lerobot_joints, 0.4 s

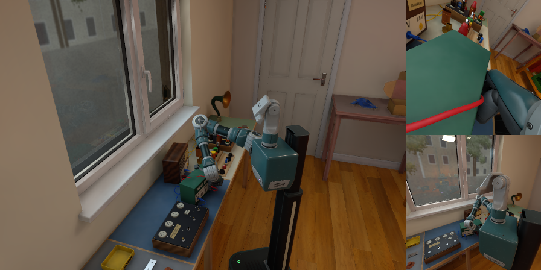R joints 102 41 -132 134 -89 93 44, 292 -219 31, 14 -12 -98, -66 -75 0, 11, tips 18 29 108, 18 65 108, 6 43 73, -10 40 65, -21 39 58. Torso joints 626. Base. Camera 613 1135 1084, -17 -88 -45, -98 20 -1
{"j1.pos": 102.1, "j2.pos": 41.4, "j3.pos": -132.2, "j4.pos": 133.8, "j5.pos": -89.2, "j6.pos": 93.0, "j7.pos": 44.1, "grip.pos": 11, "thumb_x.pos": 17.7, "thumb_y.pos": 28.5, "thumb_z.pos": 107.6, "index_x.pos": 17.7, "index_y.pos": 65.3, "index_z.pos": 107.8, "middle_x.pos": 6.3, "middle_y.pos": 43.1, "middle_z.pos": 72.9, "ring_x.pos": -10.3, "ring_y.pos": 40.5, "ring_z.pos": 64.7, "little_x.pos": -21.4, "little_y.pos": 38.8, "little_z.pos": 58.0, "t1.pos": 626.3, "forward.pos": 0.0, "left.pos": 0.0, "turn_left.pos": 0.0}

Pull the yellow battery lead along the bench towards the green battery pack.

{"j1.pos": 102.3, "j2.pos": 41.2, "j3.pos": -131.9, "j4.pos": 134.3, "j5.pos": -88.8, "j6.pos": 93.1, "j7.pos": 44.7, "grip.pos": 12, "thumb_x.pos": 17.8, "thumb_y.pos": 28.2, "thumb_z.pos": 106.1, "index_x.pos": 17.4, "index_y.pos": 65.3, "index_z.pos": 107.6, "middle_x.pos": 6.3, "middle_y.pos": 43.0, "middle_z.pos": 73.6, "ring_x.pos": -10.4, "ring_y.pos": 40.5, "ring_z.pos": 64.9, "little_x.pos": -21.4, "little_y.pos": 38.8, "little_z.pos": 60.0, "t1.pos": 626.3, "forward.pos": 0.1, "left.pos": -0.1, "turn_left.pos": 0.0}
